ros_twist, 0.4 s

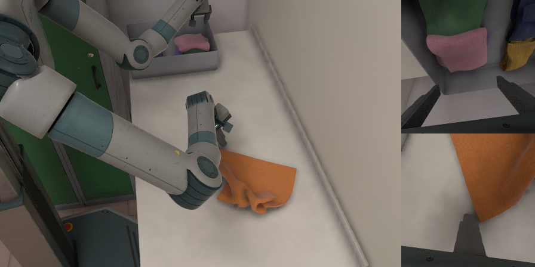R 586 -23 24, 35 15 -92, -85 -36 -38, 0. L 646 566 150, 9 61 -79, -99 15 0, 125. Base. Camera 257 -855 1029, 20 65 -73, 95 -30 -1

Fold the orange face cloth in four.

right_twist: {linear: {x: 0.006, y: 0.006, z: 0.000}, angular: {x: -0.01, y: -0.02, z: -0.02}}
right_gripper: {position: 0.000}
left_twist: {linear: {x: 0.000, y: 0.000, z: 0.000}, angular: {x: 0.00, y: 0.00, z: 0.00}}
left_gripper: {position: 0.125}
cmd_vel: {linear: {x: 0.000, y: 0.000}, angular: {z: 0.000}}
